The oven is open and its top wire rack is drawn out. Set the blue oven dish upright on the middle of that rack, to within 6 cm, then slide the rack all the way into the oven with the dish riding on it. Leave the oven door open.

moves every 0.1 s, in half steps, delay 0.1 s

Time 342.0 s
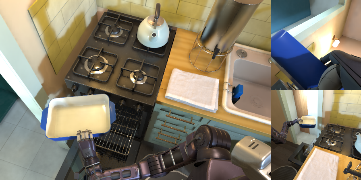C559 R456728326473541587477409535027t512506604i517554605m503536600r490545602l476549592e541737295

hold
R503496495
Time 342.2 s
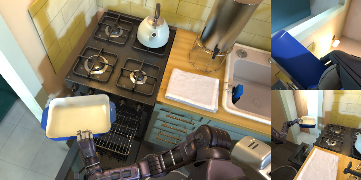C559 R456728326473541587477409535027t513506604i517554605m503536600r490545602l476549592e541737295

R503504495e497514507
R503514495e497526507
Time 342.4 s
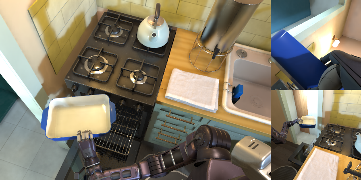C559 R456729326473540587477409535026t513506604i517554605m503536600r490545602l476549592e541738295

R504524497510500503500e499536504
R504530497e499540504
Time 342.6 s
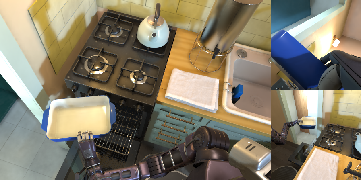C559 R456732326473540588477409534027t513506604i517554605m503536600r490545602l476549592e541742295

R505538495510500503500e499544506
R505544495511500505500t498546487i500492498l501498500e499542506
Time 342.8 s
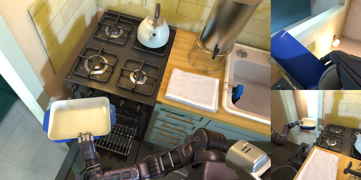C559 R456738326473539588477409534027t512506604i517554605m503536600r490545602l476549592e541746295

R503540495e499540506
R503534495510500503500e497540505
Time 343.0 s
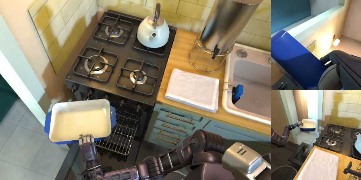C559 R456743326473538588478408533027t512505604i517554605m503536600r490545602l476550592e541751295

R503530495e497540505
R503530495e499540506
